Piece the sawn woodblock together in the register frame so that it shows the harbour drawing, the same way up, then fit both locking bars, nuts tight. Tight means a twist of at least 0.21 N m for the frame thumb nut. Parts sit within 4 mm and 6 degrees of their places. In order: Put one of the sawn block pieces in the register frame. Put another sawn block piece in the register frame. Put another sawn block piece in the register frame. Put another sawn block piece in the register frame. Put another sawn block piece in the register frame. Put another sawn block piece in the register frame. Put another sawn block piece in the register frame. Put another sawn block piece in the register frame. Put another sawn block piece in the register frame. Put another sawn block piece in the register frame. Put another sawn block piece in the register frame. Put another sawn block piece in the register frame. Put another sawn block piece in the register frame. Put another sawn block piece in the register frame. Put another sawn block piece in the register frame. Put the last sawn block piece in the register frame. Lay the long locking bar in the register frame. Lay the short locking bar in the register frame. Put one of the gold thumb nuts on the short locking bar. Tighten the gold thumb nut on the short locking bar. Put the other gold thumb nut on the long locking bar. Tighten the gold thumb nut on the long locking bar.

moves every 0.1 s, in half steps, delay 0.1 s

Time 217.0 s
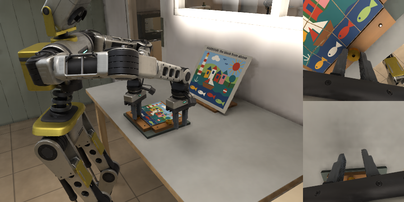C525 R522634468500600499421500439035e477552418 L475643508500600500438500422025e483579579

L500500498500616500500
L500500498500614500500
L500500496500614500500
L500500496500614500500e507476489
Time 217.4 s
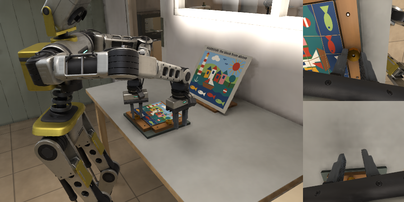C525 R522634468500600499421500439035e477552418 L475643508500600500400500495025e484574578

L498500496500614500500
L498500496500614500500
L498500496500616500500
L498500498500616500500e505478491
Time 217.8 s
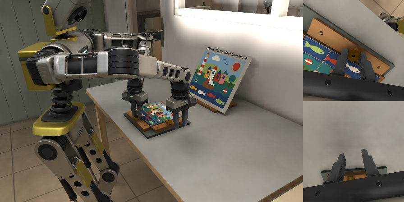C525 R522634468500600499421500439035e477551418 L475643508500600500430500571025e486569577

L498500498500614500500
L498500498500614500500
L498500498500614500500e505476487
L498500498500614500500
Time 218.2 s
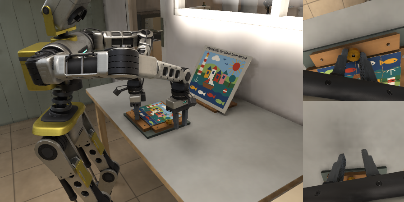C525 R522634467500600499421500439035e477551418 L475644508500600500507500600025e486565575

L498500498500616500500
L498500498500616500500
L498500498500614500500
L498500498500614500500
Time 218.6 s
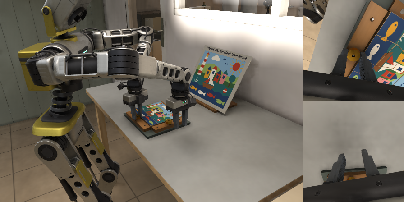C525 R522634468500600499421500439035e477552418 L475644508500600500580500561025e487561573

L498500500500612500500e501482490
L498500500500576500500
L498500500500532500500
hold
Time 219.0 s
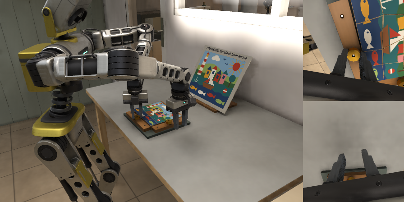C525 R522634467500600500421500439035e477552418 L475644508500600500600500500025e487557572

hold
L498500500500500500510
hold
hold
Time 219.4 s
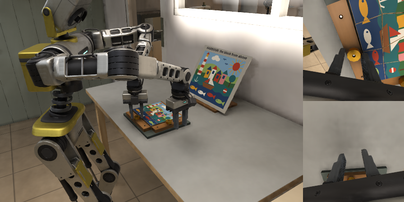C525 R522634467500600500421500439035e477552418 L474644508500600500600500498035e487557572

L502500500500498500500
L502500500500496500500
L500500500500462500500
L500500500500416500500
L500500500500392500500
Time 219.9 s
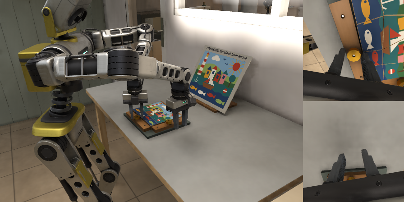C525 R522634467500600500421500439035e477552418 L475644508500600500600500510035e487558572

L500500500500386500500e500514504
L500500500500386500500
L500502500500386500500
L500502500500386500500
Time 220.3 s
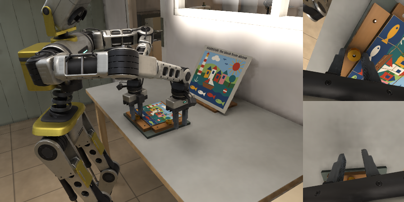C525 R522634467500600500421500439035e477551418 L475643508500600500561500579035e487561574

L502500500500386500500e497518506
L500500500500386500500
L500500500500386500500
L500500500500386500500e498514504
